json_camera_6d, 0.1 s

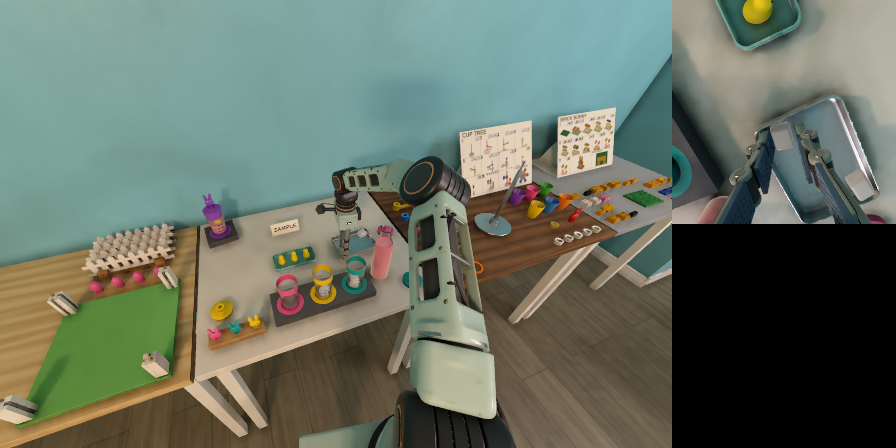R 29 81 965, -1 75 66, -20 -65 73, 27. Base. Camera 739, 0 -75 -66
{"arm": {"position": [0.029, 0.081, 0.965], "rotation": [-0.980, 0.127, -0.153, -0.199, -0.649, 0.734], "gripper": 0.027}, "base": [0.000, 0.000, 0.000]}

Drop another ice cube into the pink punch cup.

{"arm": {"position": [0.030, 0.086, 0.973], "rotation": [-0.980, 0.127, -0.153, -0.199, -0.650, 0.733], "gripper": 0.027}, "base": [0.000, 0.000, 0.000]}
